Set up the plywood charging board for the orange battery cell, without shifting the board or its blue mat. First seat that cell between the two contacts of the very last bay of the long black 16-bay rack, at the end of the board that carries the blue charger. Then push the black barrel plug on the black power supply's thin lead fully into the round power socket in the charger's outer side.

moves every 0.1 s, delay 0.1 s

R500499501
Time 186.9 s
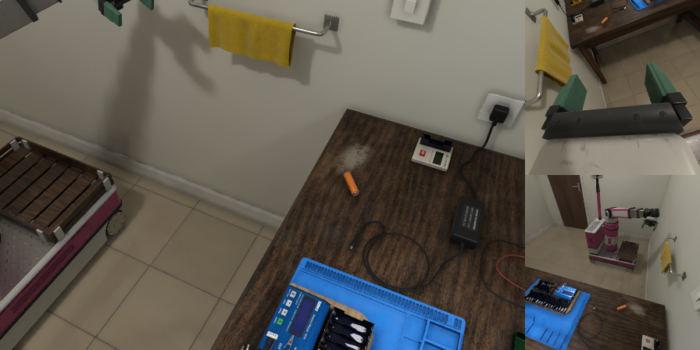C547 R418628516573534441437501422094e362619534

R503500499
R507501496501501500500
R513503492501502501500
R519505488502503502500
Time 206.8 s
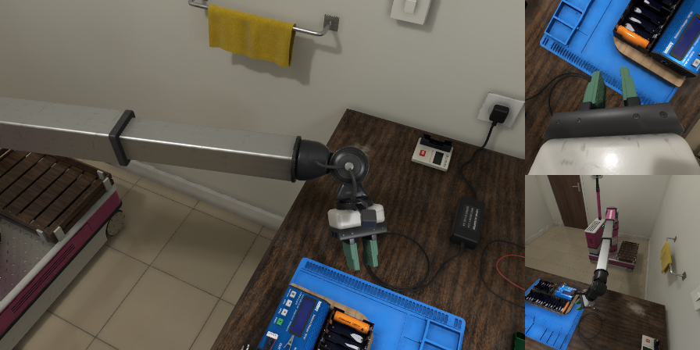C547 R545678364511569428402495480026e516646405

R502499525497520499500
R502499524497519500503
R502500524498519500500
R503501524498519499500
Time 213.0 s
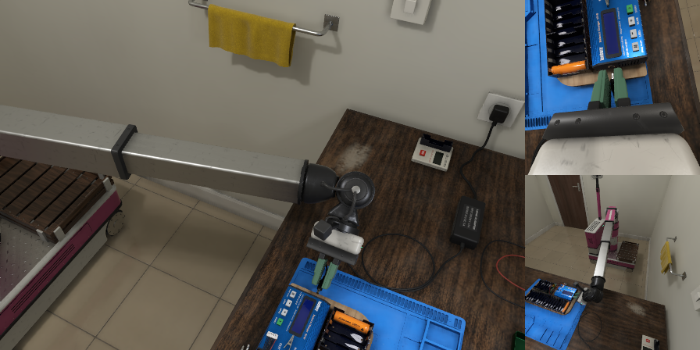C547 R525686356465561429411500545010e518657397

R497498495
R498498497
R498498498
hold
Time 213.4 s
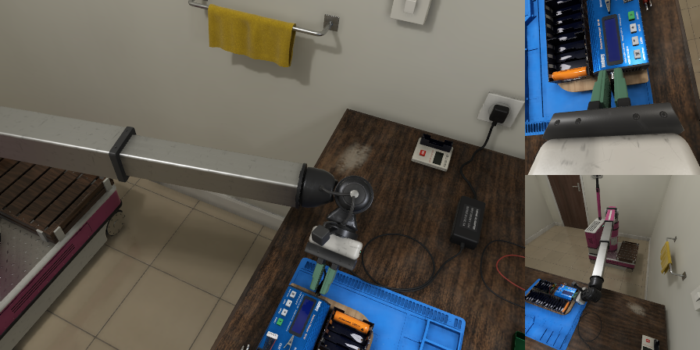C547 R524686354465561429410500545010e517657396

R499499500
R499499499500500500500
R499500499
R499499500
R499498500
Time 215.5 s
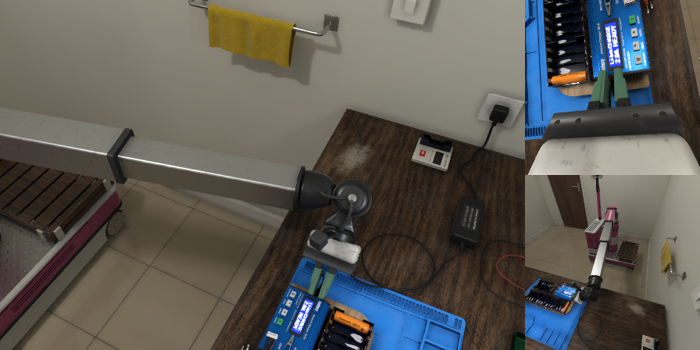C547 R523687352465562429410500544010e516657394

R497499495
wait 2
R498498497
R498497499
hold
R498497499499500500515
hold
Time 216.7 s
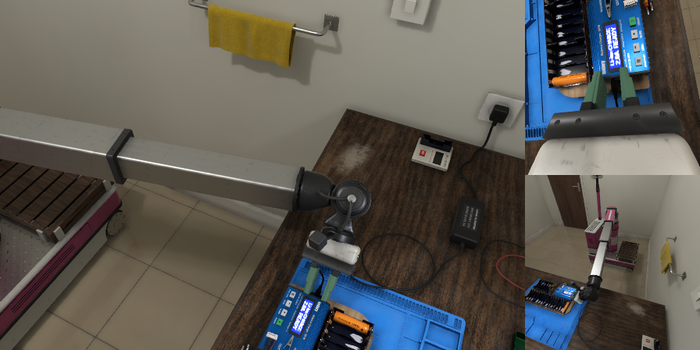C547 R523686352465562429410500544027e516657393

R500488502500500500506
R502481505
R503476508500500500510
R506471513
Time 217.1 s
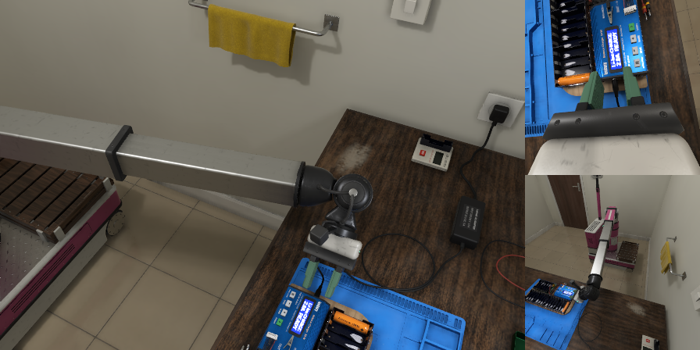C547 R523682353465562429410500544043e516653394

R507468516500500500509
R507467517
R507468516500500500506
R506473514
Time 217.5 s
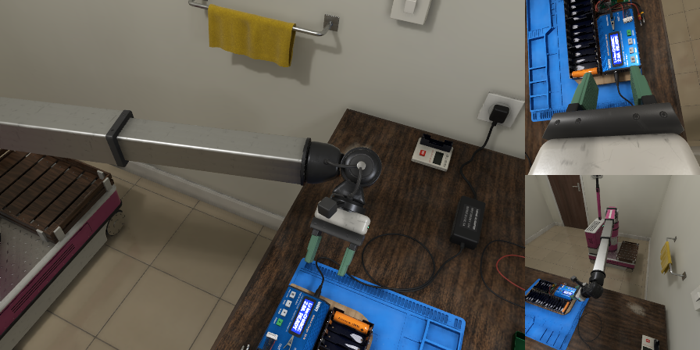C547 R526670358465562429410500544058e519643399

R504479511
R502484507
R501488505
R501493503
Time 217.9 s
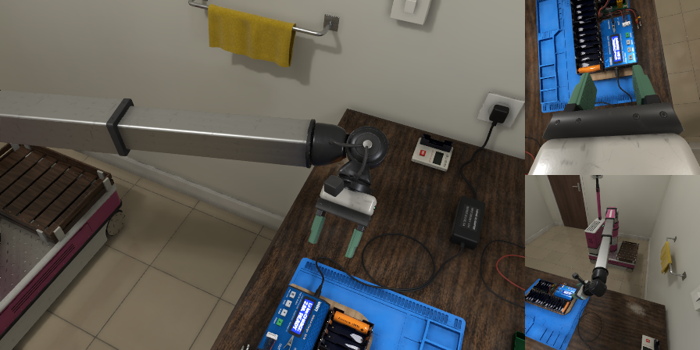C547 R528662362465562429410500544058e521635403

R500496502500500500503
hold
hold
hold
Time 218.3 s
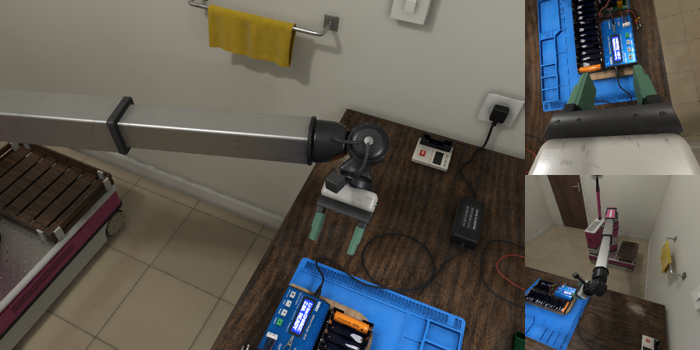C547 R528661363465562429410500544061e521634403

hold
hold
hold
hold
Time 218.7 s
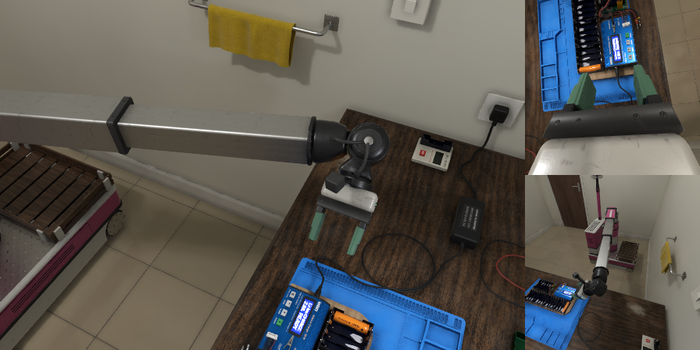C547 R528661363465562429410500544061e521634403

hold
hold
hold
hold
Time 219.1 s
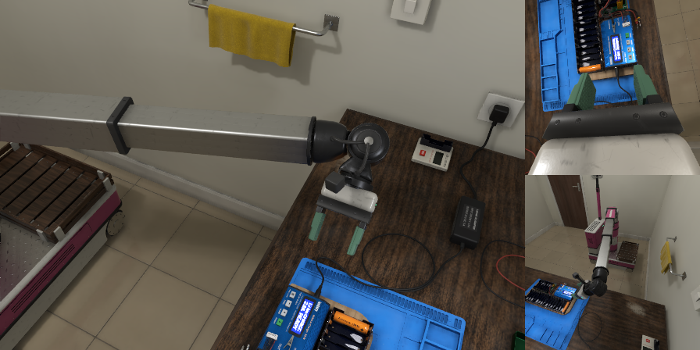C547 R528661363465562429410500544061e521634403

done
